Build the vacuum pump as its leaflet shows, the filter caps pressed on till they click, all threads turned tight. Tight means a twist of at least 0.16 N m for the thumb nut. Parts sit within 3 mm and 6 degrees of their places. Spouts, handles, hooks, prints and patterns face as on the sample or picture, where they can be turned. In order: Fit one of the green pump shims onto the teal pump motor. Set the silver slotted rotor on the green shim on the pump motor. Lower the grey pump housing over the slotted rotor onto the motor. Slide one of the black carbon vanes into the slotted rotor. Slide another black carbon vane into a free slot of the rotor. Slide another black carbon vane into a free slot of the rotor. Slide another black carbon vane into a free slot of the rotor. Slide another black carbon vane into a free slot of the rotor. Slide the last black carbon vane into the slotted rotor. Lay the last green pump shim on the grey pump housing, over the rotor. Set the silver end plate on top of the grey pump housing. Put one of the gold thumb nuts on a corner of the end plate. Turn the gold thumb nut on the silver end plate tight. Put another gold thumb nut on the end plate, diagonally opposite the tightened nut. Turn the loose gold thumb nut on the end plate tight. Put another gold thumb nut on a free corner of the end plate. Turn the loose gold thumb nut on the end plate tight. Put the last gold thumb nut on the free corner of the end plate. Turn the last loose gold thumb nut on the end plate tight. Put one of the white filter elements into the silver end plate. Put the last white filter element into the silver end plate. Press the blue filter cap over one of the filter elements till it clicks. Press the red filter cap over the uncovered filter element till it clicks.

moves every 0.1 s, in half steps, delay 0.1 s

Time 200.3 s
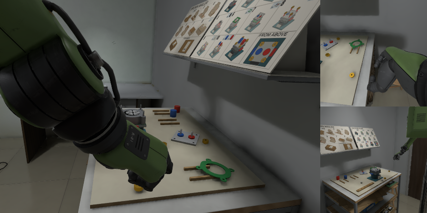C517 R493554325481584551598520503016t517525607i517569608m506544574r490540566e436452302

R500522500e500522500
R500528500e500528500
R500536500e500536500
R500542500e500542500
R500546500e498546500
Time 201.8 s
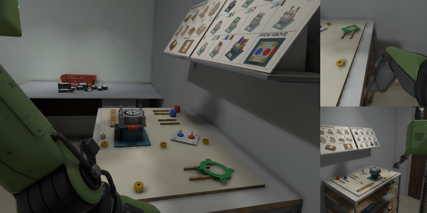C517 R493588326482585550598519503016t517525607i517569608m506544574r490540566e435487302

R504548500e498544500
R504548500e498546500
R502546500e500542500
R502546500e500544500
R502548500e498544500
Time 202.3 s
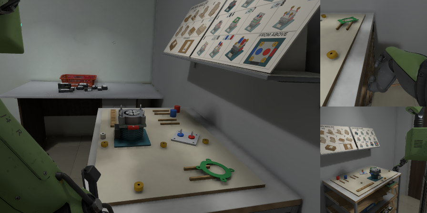C517 R493601326482584550598519503016t517525607i517569608m506544574r490540566e435499302

R502548500e498546500
R502548500e498546500
R502548500e498544500
R502548500e498544500
R502548500e500544500
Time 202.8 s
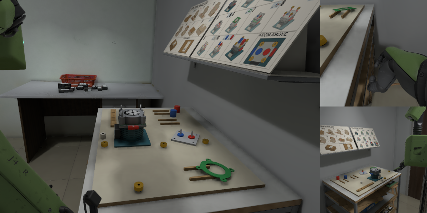C517 R493614326482585550598519503016t517525607i517569608m506544574r490540566e435512302

R502546500e500544500
R502548500e498544500
R502548498e498546500
R502548500e498544500
R502546500e500544500
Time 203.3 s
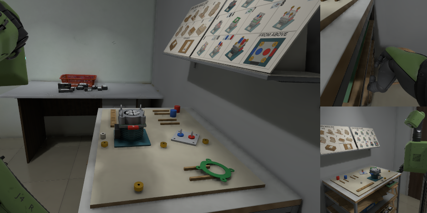C517 R493625325482585550598519503016t517525607i517569608m506544574r490540566e435524302

R502546500e500544500
R502548500e498546500
R502548500e498546500
R502546500e500544500
R502542500e502540500
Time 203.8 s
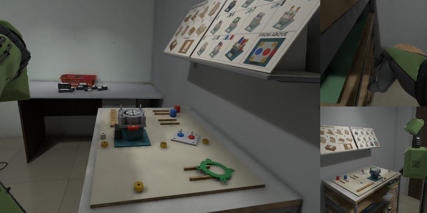C517 R493639326482584550598519503016t517525607i517569608m506544574r490540566e435536302

R502536500e506536501
R502528500e504530500
R500520500e502522500
R498512500e500514500
Re500506500
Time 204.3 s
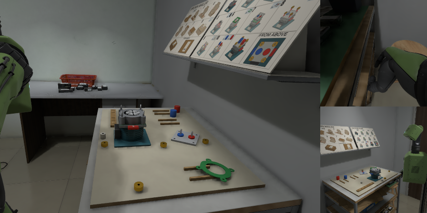C517 R493646326481584551598520504016t517525607i517569608m506544574r490540566e436543302

R500502500
hold
hold
R518480502500492500500
R538460504498482500500
R555442510498476498500
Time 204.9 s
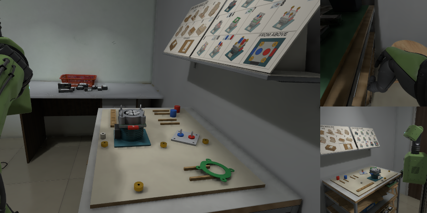C517 R496643326479584550598520507016t517525607i517569608m506544574r490540566e440540304

R565432513500472496500
R569426512501474492500
R567426512499476490500
R565424509500478486500
R564422507500480486500
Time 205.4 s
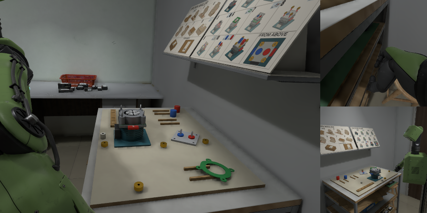C517 R515622328474587542594512533016t517525607i517569608m506544574r490540566e453531310

R562420507498480484500
R558418507498480484500
R556416506496480483500
R554414506494480483500
R551414512490478485500
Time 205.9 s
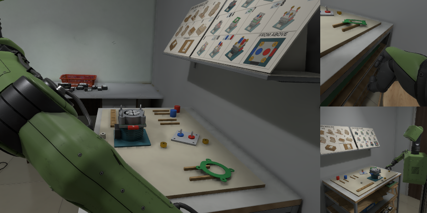C517 R530602329479591536587501549016t517525607i517569608m506544574r490540566e461523316

R548416522488476485500
R546422535485476486500
R543430549481474488500
R537448567481472490500
R529466580481474494500
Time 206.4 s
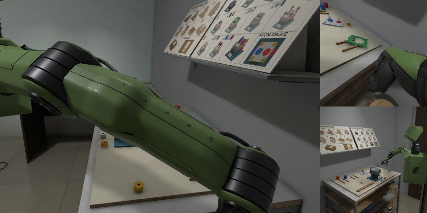C517 R544581338485597518573499568016t517525607i517569608m506544574r490540566e470510328

R520484591480472496500
R509498600482472496500
R499514600484474496500
R489522595486476496500
R485522577490482497500
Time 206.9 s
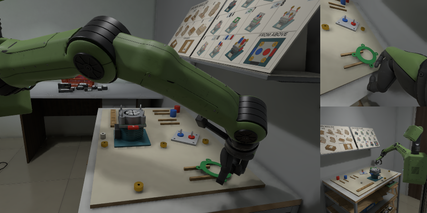C517 R547580363487599497553510584016t517525607i517569608m506544574r490540566e477501344

R486516553496488498500
R489508527
R495500507500498500500
hold
hold
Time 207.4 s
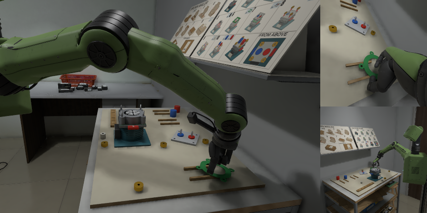C517 R545583373488599492546513588016t517525607i517569608m506544574r490540566e478499347

R498506500500504500500
R498514500500508498500
R500518498500510498500
R500518498500508498500
R498516500498506500500
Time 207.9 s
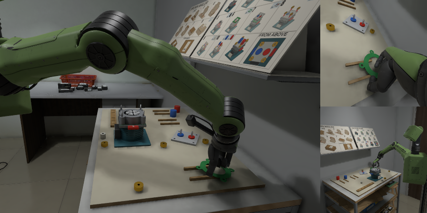C517 R545586372488599493551512585016t517525607i517569608m506544574r490540566e478500346

R498510502498506500500
R500504502
R500502500
hold
hold
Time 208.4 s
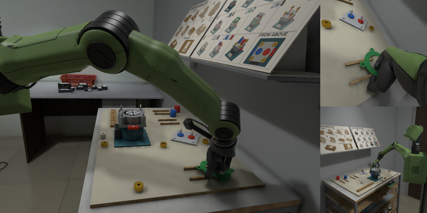C517 R545588372489599492554513583016t517525607i517569608m506544574r490540566e478500346

Rt501505499i500496500
Ri500495500
Ri500495500
Rt500502500i501495500
Ri501495500
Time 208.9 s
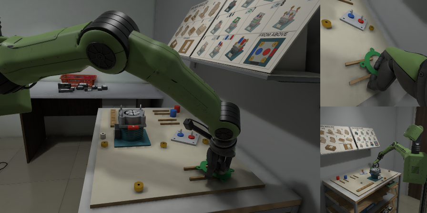C517 R545588372489599492554513583008t518530606i518564608m506544574r490540566e478500346

Rt500501500i501495500
Rt500502500i500495500
Rt500503500i500495500
Rt500501500i500497500
Rt501503498i501497498r500500499
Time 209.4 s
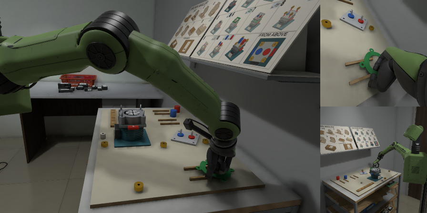C517 R545588372489599493554513583004t517532607i518558609m506544574r490540566e478500346

Rt501506497i501494496m500500497r500500497
Rt501509495i502491494
Rm500500497r500500497
Rt501510494i502490495m500500497r500500497
Ri501491496m500500497
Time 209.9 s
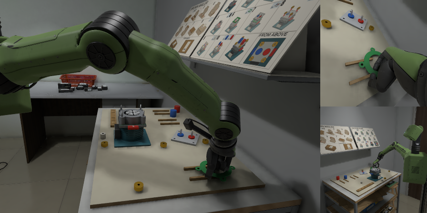C517 R545588372489599493554513583003t518532607i519557607m506544570r490540562e478500346

Rt500511494m500500497r500500497
hold
R500496500502498500500m500500497r500501497
R502472500504492502500
R502450500506488505500m500500497r500501498
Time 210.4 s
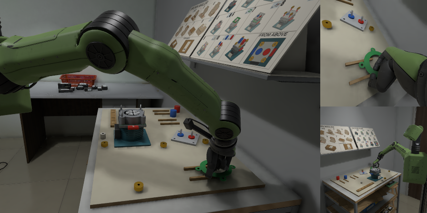C517 R545584372488599494551512585003t518532608i519557607m506544565r490541557e478499346

R500460500506492505500
hold
Rt501511493i502492497m500501499r500501499
hold
R498498504500498502500
